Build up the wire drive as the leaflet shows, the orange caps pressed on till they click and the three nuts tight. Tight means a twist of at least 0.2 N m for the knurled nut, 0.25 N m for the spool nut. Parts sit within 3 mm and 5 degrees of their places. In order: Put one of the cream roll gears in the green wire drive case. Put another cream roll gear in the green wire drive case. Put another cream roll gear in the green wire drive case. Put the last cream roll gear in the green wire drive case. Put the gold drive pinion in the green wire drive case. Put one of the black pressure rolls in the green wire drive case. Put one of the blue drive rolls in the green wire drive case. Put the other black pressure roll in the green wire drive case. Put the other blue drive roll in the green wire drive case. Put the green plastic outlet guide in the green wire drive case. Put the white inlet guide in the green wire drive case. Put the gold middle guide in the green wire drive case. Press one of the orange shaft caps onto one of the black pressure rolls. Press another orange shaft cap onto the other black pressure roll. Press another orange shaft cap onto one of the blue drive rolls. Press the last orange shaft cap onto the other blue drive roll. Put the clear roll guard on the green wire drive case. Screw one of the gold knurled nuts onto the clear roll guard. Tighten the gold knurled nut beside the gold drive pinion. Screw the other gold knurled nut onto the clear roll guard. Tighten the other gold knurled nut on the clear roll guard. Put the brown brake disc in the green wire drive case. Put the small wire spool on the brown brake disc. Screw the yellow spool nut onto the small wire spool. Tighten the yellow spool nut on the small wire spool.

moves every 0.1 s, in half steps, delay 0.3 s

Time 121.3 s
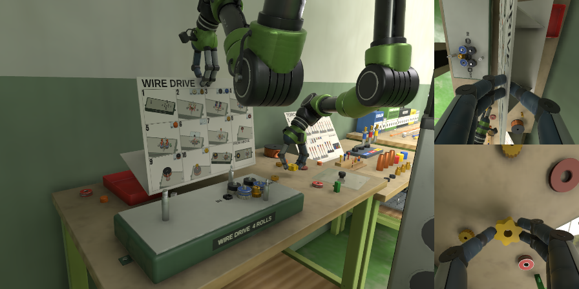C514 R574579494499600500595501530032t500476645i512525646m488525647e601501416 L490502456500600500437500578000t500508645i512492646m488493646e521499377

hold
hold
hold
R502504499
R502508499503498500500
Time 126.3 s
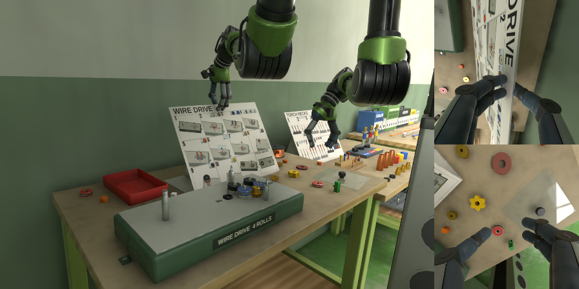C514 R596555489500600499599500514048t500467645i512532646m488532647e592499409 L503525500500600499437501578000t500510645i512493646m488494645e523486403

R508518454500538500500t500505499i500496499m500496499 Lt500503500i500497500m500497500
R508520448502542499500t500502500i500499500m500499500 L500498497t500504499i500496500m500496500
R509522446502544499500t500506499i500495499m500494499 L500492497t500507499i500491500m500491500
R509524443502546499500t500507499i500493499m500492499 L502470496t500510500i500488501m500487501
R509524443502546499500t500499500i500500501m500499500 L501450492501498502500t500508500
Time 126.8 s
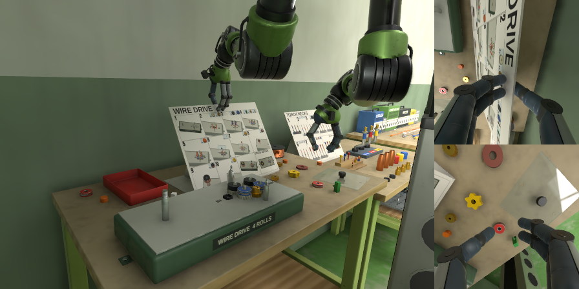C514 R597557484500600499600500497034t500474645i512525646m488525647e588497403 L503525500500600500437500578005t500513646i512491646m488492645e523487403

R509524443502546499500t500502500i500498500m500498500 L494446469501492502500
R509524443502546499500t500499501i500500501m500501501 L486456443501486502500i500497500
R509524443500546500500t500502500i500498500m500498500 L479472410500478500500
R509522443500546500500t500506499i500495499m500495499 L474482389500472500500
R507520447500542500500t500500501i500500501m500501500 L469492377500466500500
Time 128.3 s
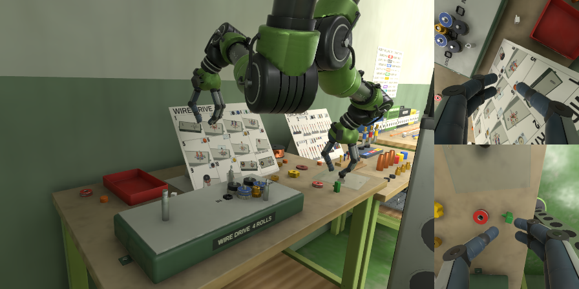C514 R601569460500600501573501432024t500479646i512520646m488520646e551481398 L491532457500600501411499546029t500523645i512478646m488478646e525501369

L500518490
hold
hold
hold
hold
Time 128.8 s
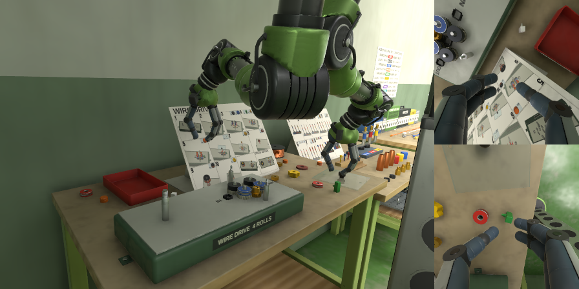C514 R601568460500600500573500432024t500479646i512520646m488520646e551481398 L490541451500600500409499541029t500523645i512478646m488477646e526502362

hold
L502498499
R503500498 L503498500
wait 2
R503500500
hold
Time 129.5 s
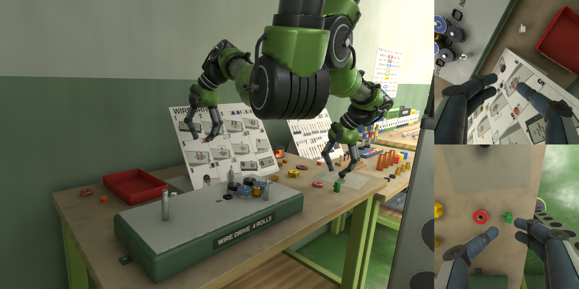C514 R601569460500600500573501432024t500479646i512520646m488520646e551481398 L490542451499600500409499541029t500523645i512478646m488477646e526502362

hold
R502500499
R502512499500498500500
R502532499499494498500
R502548496499490498500
R502552496500490500500
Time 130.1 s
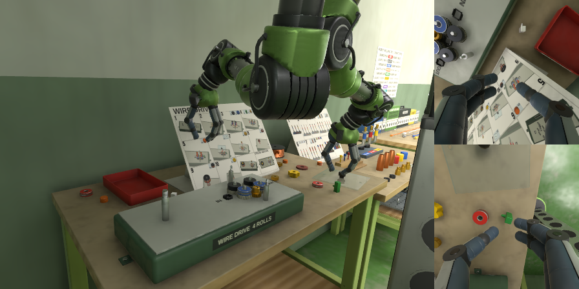C514 R601569460500600500573501432024t500479646i512520646m488520646e551481398 L490542451499600500409499541029t500523645i512478646m488477646e526502362

R503544498500492500500
R503534500
R502522499
hold
hold
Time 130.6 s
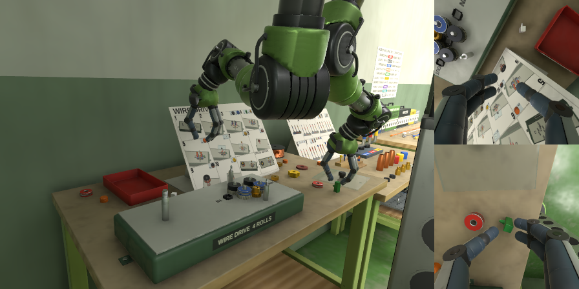C514 R601578460500600500577500436024t500479646i512520646m488520646e554484399 L490542451499600500409499541029t500523645i512478646m488477646e526502362

hold
R502500499
hold
Rt500505500i500496500m500496500
hold
Rt500505500i500496500m500495500
Rt500505500i500495500m500495500
Rt500505500m500495500
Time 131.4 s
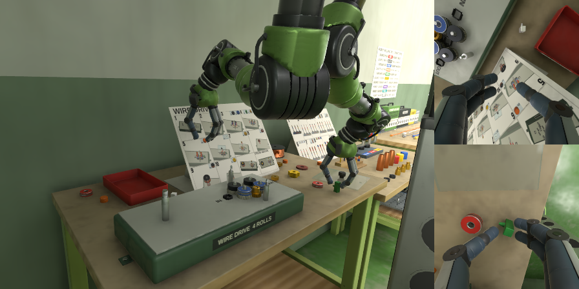C514 R601580460500600500577500437023t500480646i512519646m488520646e555485400 L490542451499600500409499541029t500523645i512478646m488477646e526502362

Rt500505500i500495500m500495500
Rt500506500i500495500m500495500
Rt500500499i500495500m500500499
Ri500495500m500500499
Ri500494500
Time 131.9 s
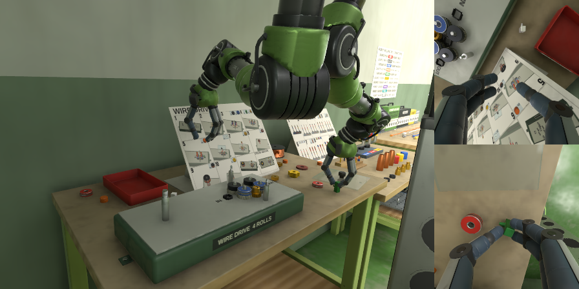C514 R601580460500600500577500437009t500487646i512513646m488513647e555485400 L490542451499600500409499541029t500523645i512478646m488477646e526502362

Ri500494500
Rt500504499i500499499m500498499
Rt500507498i500497498m500495499
Rt500510497i500496497m500493498
R501498502t500506498m500494498 L502500499500498500500
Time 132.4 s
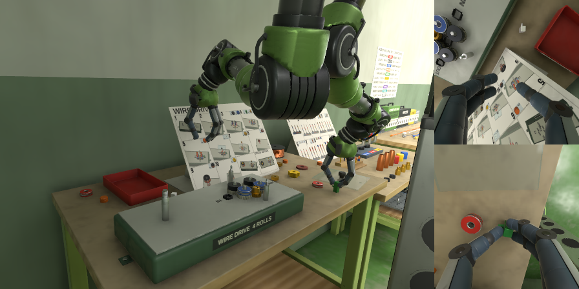C514 R601580460500600500577500437007t500486645i512507647m488514646e555485400 L490542451499600500409499541029t500523645i512478646m488477646e526502362

R500486513500494500500i500497499 L498506494500492500500
R495474529501488502500t500504499 L493512488500482500500
R488464554501476502500m500493498 L487518483500472500500
R481458575501468502500i500498499 L484524479502464499500
R475454592500460500500 L480528477501458502500
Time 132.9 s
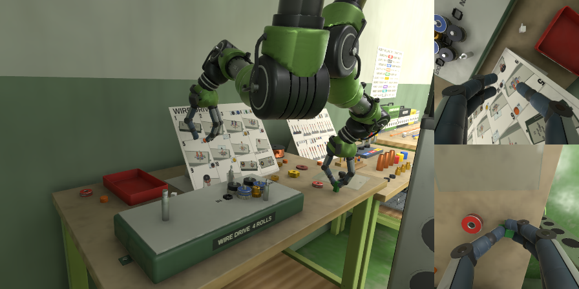C514 R601579460500600500578500437004t500489645i512506646m488514647e556485399 L490542451500600500408499540029t500523645i512478646m488477646e526502362

R469450604500456500500 L478532474500454500500
R463450606500454500500t500506497i500497499m500493497 L475532474500452500500
R459448604501452502500t500507497m500492497 L475532474500452500500
R450452589500452503500 L475532474500452500500
R442456572500452503500m500491496 L477534473500454500500
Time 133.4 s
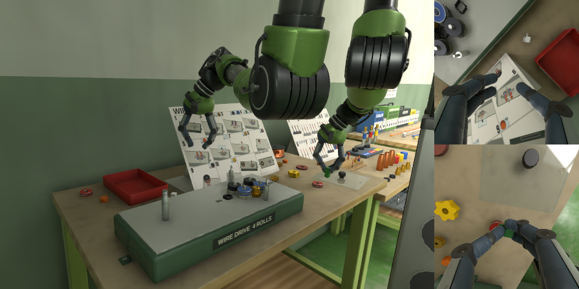C514 R597571475501600500590499456004t500489645i512506646m488513647e580491392 L486547447500600501401500516029t500523645i512478646m488477646e526502362

R428466545500452503500 L475532471500452500500
R417472520501452502500 L477532473500452500500
R409478496501454502500t500506498i500498499m500492497 L477532473500452500500
R407482480501454502500t500507497i500497499m500491497 L477532473500452500500
R406484469501452502500 L475532471498452501500
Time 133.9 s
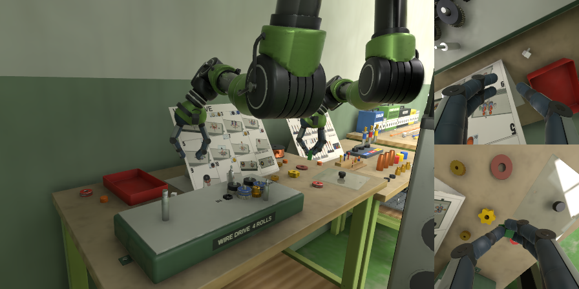C514 R587562493500600500599500489003t500489645i512506646m488513646e596499406 L481554442500600501402500481029t500523645i512478646m488477646e525502363

R407484458498452501500 L475532471498452501500
R409486444498452501500 L475534471500454500500
R411486430498452501500 L477532473500454500500
R415488414500452503500 L478530474500456500500
R420490398500452503500 L482526476500460500500
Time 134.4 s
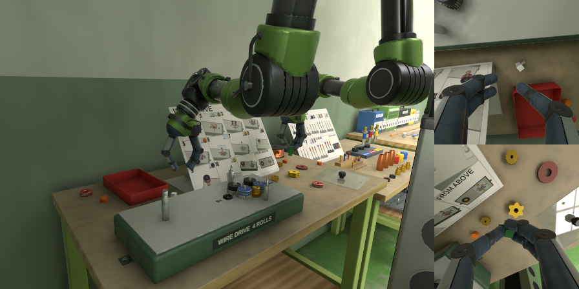C514 R567558491501600500597499523003t500490645i512506646m488513647e605500411 L475561437500600500414500449029t500523645i512478646m488477646e523502365

R428494386500454503500 L485520481499468498500
R437498377498454501500 L489514486500478500500
R444500374498454501500 L494508492500486500500
R451500369498454501500
R457502367500452500500
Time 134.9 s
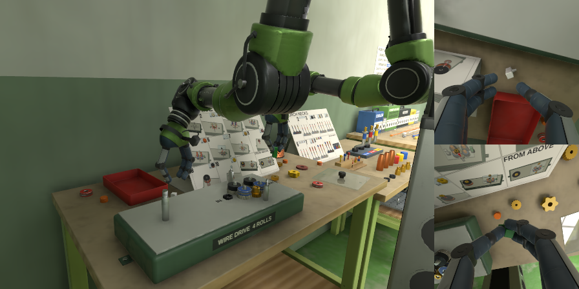C514 R549556473501600501584499555003t500490645i512506646m488513647e615499413 L471567432500600500433500426029t500523645i512478646m488477646e520501368

R461502369502452499500
R466504380502456496500
R473508395502464496500
R481522429502476496500i500498499m500490496
R490536460502488496500
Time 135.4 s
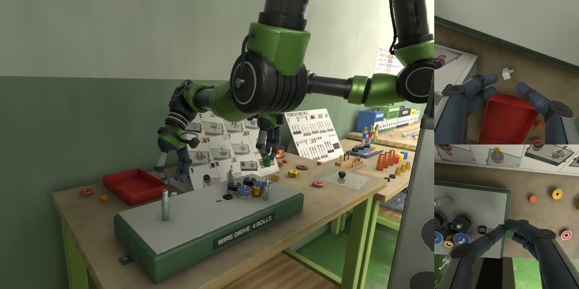C514 R538556447501600502561498580003t500490645i512506646m488513647e625499422 L470569431500600500438500422029t500523645i512478646m488477646e519501368

R498534484502496496500
Rt500504499i500500499m500492497
hold
hold
Ri500499500
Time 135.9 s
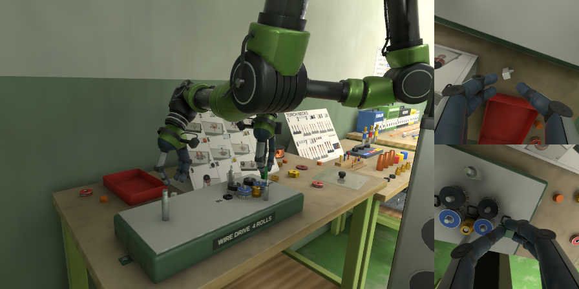C514 R534561433505600505546494589003t500490645i512506646m488513647e624500430 L470569431500600500438500422029t500523645i512478646m488477646e519501368

hold
R500502497498500501500
R499504498498502501500
R498506497497504502500
R499510498
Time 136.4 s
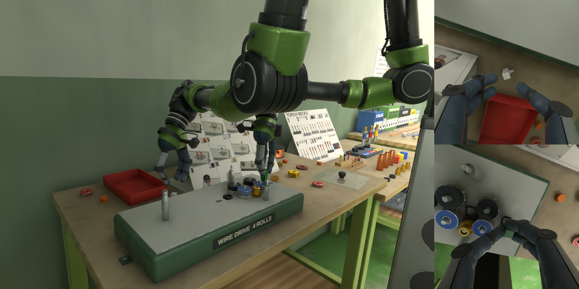C514 R534562433505600505546494589004t500489645i512506646m488513647e624500430 L470569431500600500438500422029t500523645i512478646m488477646e520501368

R500512497
R502514499
R500512497
hold
hold
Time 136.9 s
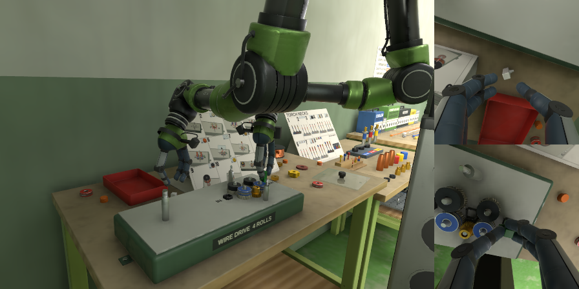C514 R533563433504600503548495588004t500489645i512506646m488513647e624500430 L470569431500600500438500422029t500523645i512478646m488477646e520501368

R502500499
hold
hold
R502498499t500503499m500496499 L500516497t500499500i500501500
Rt500501500i500499500m500499500 L500532497t500495498i500503499m500503499
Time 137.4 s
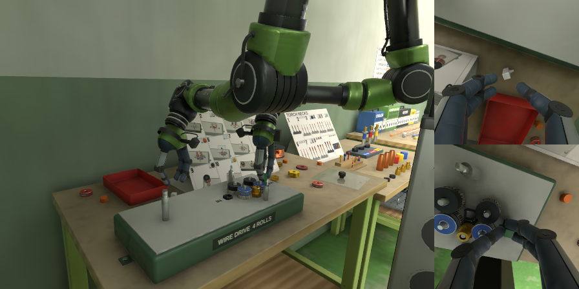C514 R533565433504600503548495588004t500489645i512506646m488513646e624500430 L470569431500600500438500422029t500523645i512478646m488477646e519501368

R502496499t500499500i500502500m500501500 L501542494t500499500i500501500m500501500
Rt500497500i500503500m500503500 L502540496t500496499i500503499m500503499
R500496497t500496500i500505500m500504500 L502536496500502500500t500495499i500505499m500504499
R500492497t500496500i500505500m500504500 L500530497t500500501i500501501m500501501
R502474499498500504500t500497500i500507500m500502500 L500524497t500500501i500501500m500500501
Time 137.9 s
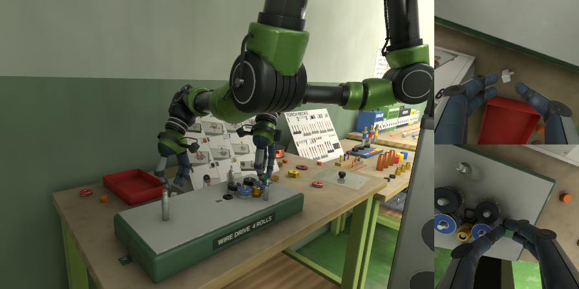C514 R533565433504600503548495588005t500488646i512506646m488514647e624500430 L470573431500600500438500422025t500521644i512479646m488479646e519501369

R502456499496500508500t500498500m500499500 L502516499t500503501i500498501
R503460500496500508500 L502510499
R502476499496500505500t500499500
hold
hold
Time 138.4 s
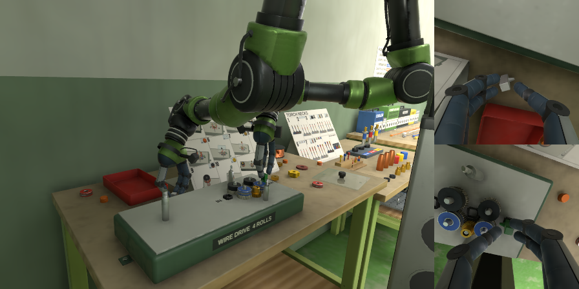C514 R533561433502600502548497588016t500484646i512514646m488518647e625499430 L470579430500600500437500422022t500520645i512482646m488480646e519500370

hold
R502498499
hold
Lt500496500i500505500m500505500
hold
Lt500496500i500505500
Lt500496500i500505500m500505500
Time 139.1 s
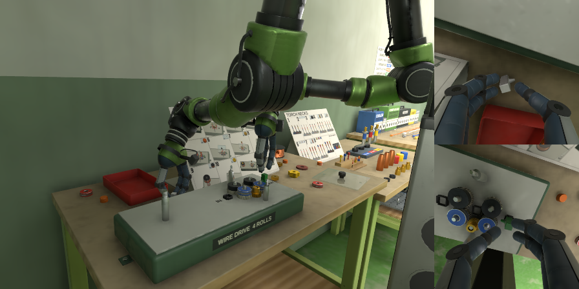C514 R533558433500600500548500588017t500483646i512516646m488516647e626499429 L470580431500600500437500422024t500521645i512481647m488480646e519500370

Lt500496500i500505500m500505500
Lt500496500i500505500
Lt500496500i500505500m500505500
Lt500501500i500505500m500500499
Lt500501500i500505500
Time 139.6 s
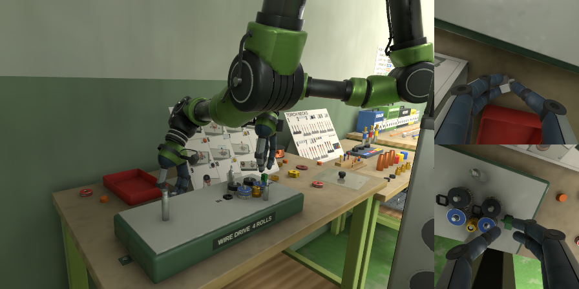C514 R533558433500600500548500588017t500483646i512516646m488516647e626499429 L470580431500600500437500422011t500515645i512487647m488487647e519500370

Lt500498499i500501499m500503499
Lt500493498i500503498m500505499
hold
R502498506500506500500 L502494499t500494498m500506498
R506496521500514500500 L502488499i500503499m500507498
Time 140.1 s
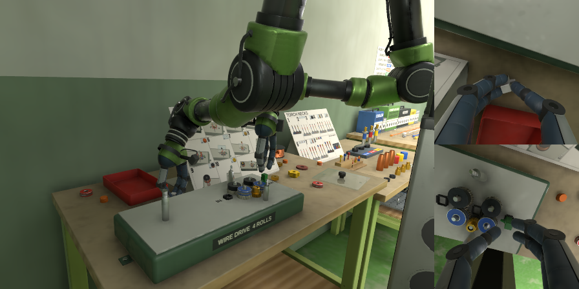C514 R533558433500600500548500588017t500483646i512516646m488516647e626499429 L470580431500600500437500422008t500515646i512493647m488488646e519500370

R508492540500524500500 L504476502506492501500t500495498
R510488553500534500500 L509462508514480502500
R512486562500542500500 L512452516524464502500m500508497
R513486563500546500500 L517448522534448502500t500494498
R514486575502546499500 L518450524540436502500
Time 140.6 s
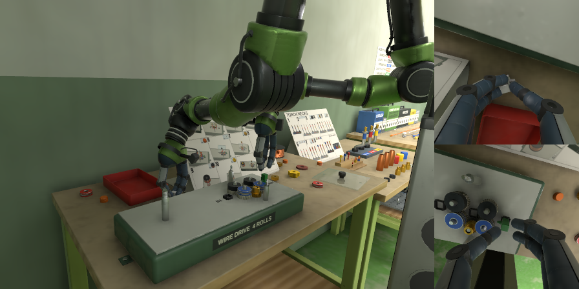C514 R534558436500600500553500585017t500483646i512516646m488516647e626499427 L470578431500600501438501422004t500512645i512494646m488488647e519501369

R517482595502546499500 L520452523541428501500
R520480613502546499500 L518454517537426499500m500509497
R525480622503546500500 L517454512535424496500t500493497m500509496
R531482620503546500500 L516456505534424495500
R536486611503546500500 L517458502531422494500
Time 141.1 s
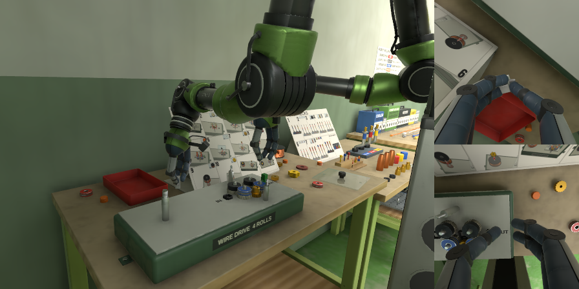C514 R537555451500600499577500564017t500483646i512516646m488516647e625498420 L473568436494597523469520407004t500512645i512494646m488488647e522502363

R542490604502546499500 L518462497528422491500i500503499m500509496
R546492603502548499500 L515464493527420489500m500510496
R550494605502548499500 L516468488525420486500
R554496610502548499500 L521472481521420484500
R559498614502546499500 L528476474517420479500
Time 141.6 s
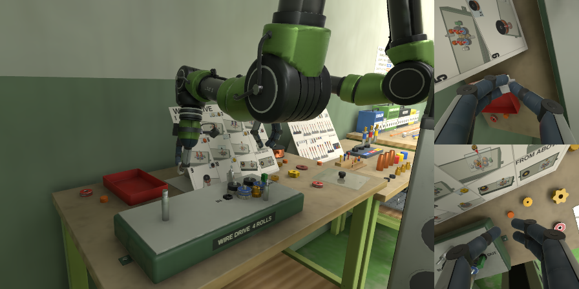C514 R543552475500600499594501535017t500483646i512516646m488516647e615500415 L476559438479590538522542412004t500512645i512494646m488488647e525503357

R564500617502546499500 L536480465511420474500
R566502616502546499500 L543484457505422471500
R562504614502546499500 L552490450500422467500
R555508614502546499500 L562494443493424465500
R544514617502546499500 L574498436488426461500
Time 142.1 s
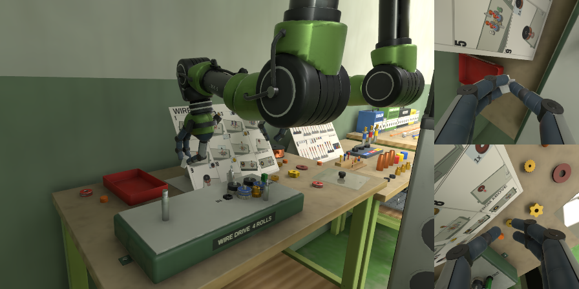C514 R554551498500600499600500502017t500483646i512516646m488516647e605502419 L480554434469588535570546446004t500512645i512494646m488488647e529503350

R524522617502544499500 L581500435486430458500
R496528614502546499500 L587502436483430455500
R467536605503546498500 L584508441481436459500i500501499m500511495
R438542597503546498500 L575518450482446466500
R423548587503542500500 L556526465483462478500
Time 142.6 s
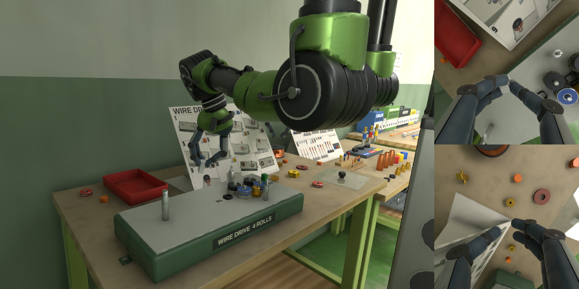C514 R565554522499600499595500469017t500483646i512516646m488516647e599503433 L493553422478596515597523491004t500512645i512494646m488488647e534503342

R417548579503538500500 L533534477489478488500
R423546567503530500500 L514534489492490499500
R436538554503522500500 L506532495495498504500
R454526535503514500500 L503524498496500505500
R475514517
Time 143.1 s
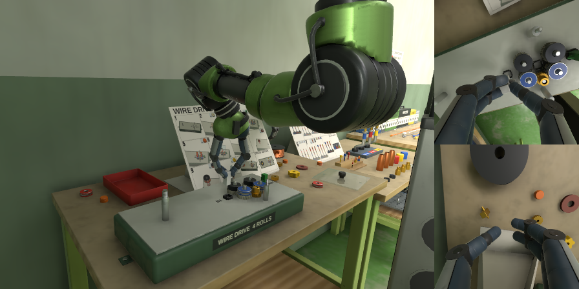C514 R554563543500600499581499441017t500483646i512516646m488516647e594502451 L507557413497600499597504525004t500512645i512494645m488489646e537502336

hold
hold
hold
hold
hold
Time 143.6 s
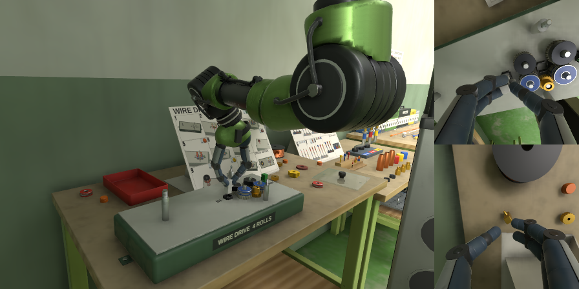C514 R545568551500600500574500433017t500483646i512516646m488516647e589500459 L508561412495600496596506526004t500512645i512494645m488489646e537502335

Li500501500
L499502498500504500500
L499504498500510500500
L497508500497512500500
L497510500
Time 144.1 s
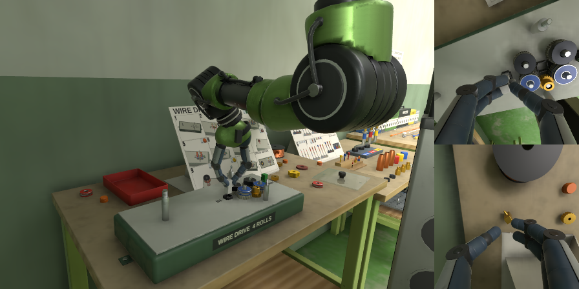C514 R545568551500600500574500433017t500483646i512516646m488516647e589500459 L508561412495600496596506526004t500512645i512494646m488489646e537502335

L499512498
L500514497
L500514497
L500512497
L500508497
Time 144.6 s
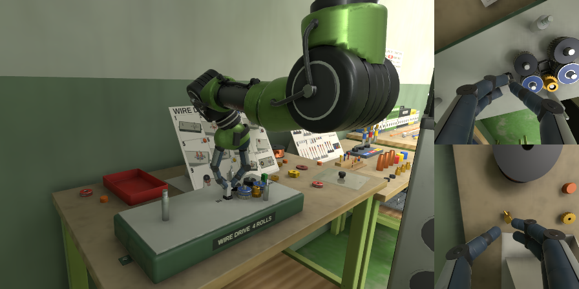C514 R545568551500600500574500433017t500483646i512516646m488516647e589500459 L507563412495600495598506520004t500512645i512494646m488489646e536502337

L500498497
hold
hold
hold
hold
